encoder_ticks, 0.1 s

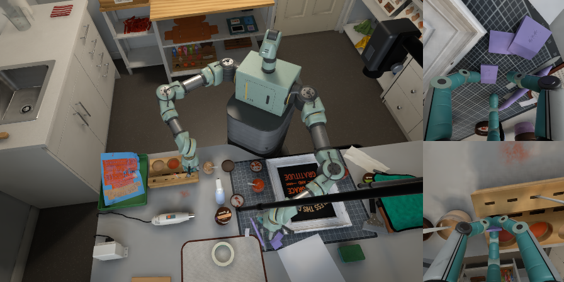R joints 97 31 -109 94 -113 89 -54, 528 -164 55, 2 -3 -100, 0 -100 3, 2, tips 0 -8 147, 7 1 146, -10 7 148. L joints 78 43 -85 72 -122 97 26, 586 309 13, 2 -9 -100, 90 43 -2, 50, tips 0 34 141, 29 -17 140, -27 -15 142. Torso joints 263. Base. Camera 945 308 1280, -43 -33 -84, -52 85 -7
3148,2398,807,3118,761,3063,1432,2,0,-8,147,7,1,146,-10,7,148,2940,2532,1077,2870,655,3148,2338,50,0,34,141,29,-17,140,-27,-15,142,263,0,0,2048

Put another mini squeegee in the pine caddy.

3142,2401,813,3103,775,3060,1412,0,0,-2,144,-1,-1,142,1,-1,142,2926,2533,1082,2869,658,3134,2340,41,0,30,139,24,-13,139,-24,-14,141,263,0,0,2048
